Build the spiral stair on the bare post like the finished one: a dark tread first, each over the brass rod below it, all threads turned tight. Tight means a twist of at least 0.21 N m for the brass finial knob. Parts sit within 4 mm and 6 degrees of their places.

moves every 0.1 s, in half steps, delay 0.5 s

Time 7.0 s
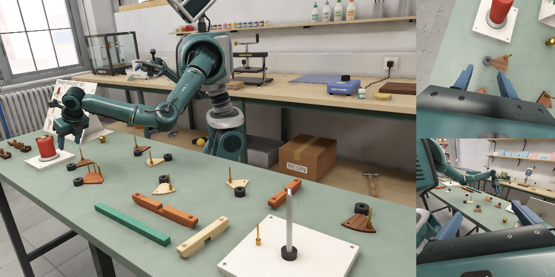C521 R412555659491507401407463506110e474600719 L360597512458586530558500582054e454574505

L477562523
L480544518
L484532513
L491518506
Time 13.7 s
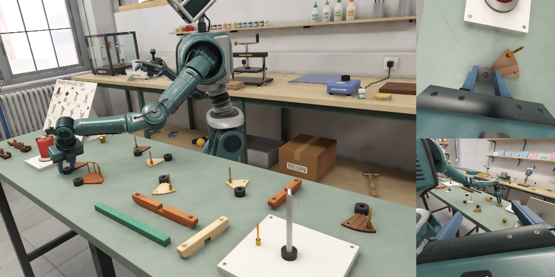C521 R412555659491507401407463506110e474600719 L351622515465587535570500572032e443576515

L501448498500498500500
L499422494500490500500
L500410493500480500500
L500410490500472500500e509488484
L499418487502466501500
L499424484502464501500
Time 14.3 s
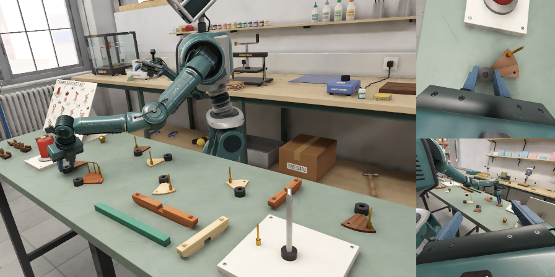C521 R412555659491507401407463506110e474600719 L351617514464587534569500572032e443575514

L500424483500462500500
L499424484500462500500
L500424483500462500500
L500424483500464500500
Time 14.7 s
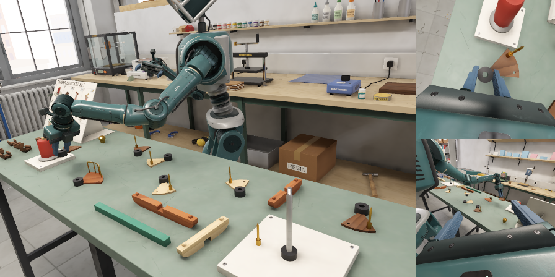C521 R412555659491507401407463506110e474600719 L351599512458587527555500584032e445572510

L501428484500466500500
L501442488500472500500
L500460493500480500500
L499480494500490500500
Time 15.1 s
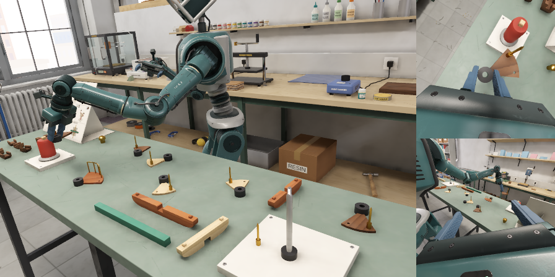C521 R412555659491507401407463506110e474600719 L351583509452586515530500595032e445568507

Le494502505
L500500500
hold
B499501501
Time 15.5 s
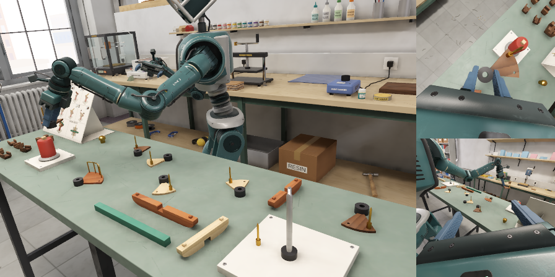C521 R412555659491507401407463506110e474600719 L351571506450586505510500599032e442563507

B495505511
B488512526
L502500497502500501500 B483517537
B483517536
